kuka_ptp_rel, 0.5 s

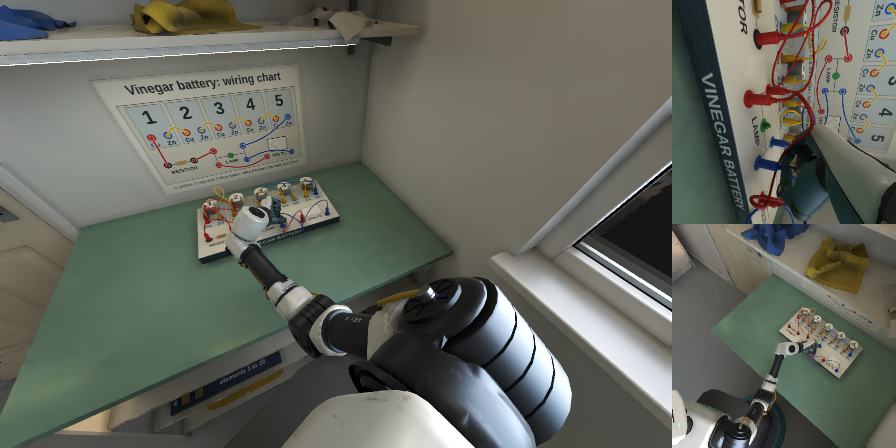R joints 31 -4 70 -50 -64 -3, 594 -338 923, -6 -74 -67, 100 -9 1, 0, tips 15 40 104, 20 52 107, 6 43 68, -10 41 61, -22 40 55. Torso joints 380. Base. Head -45 45. Camera 57 -60 1483, 49 -50 -72, -71 -71 1

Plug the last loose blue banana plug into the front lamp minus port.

PTP_REL {A1 -0.23, A2 0.04, A3 -0.82, A4 -0.36, A5 0.69, A6 0.89}
GRIP(0.5)
SET_thumb({thumb_x -0.1, thumb_y 2.3, thumb_z -1.6})
SET_index({index_x 1.1, index_y -2.4, index_z -2.3})
SET_middle({middle_x 0.0, middle_y 1.0, middle_z -1.1})
SET_ring({ring_x 0.4, ring_y 0.5, ring_z -1.9})
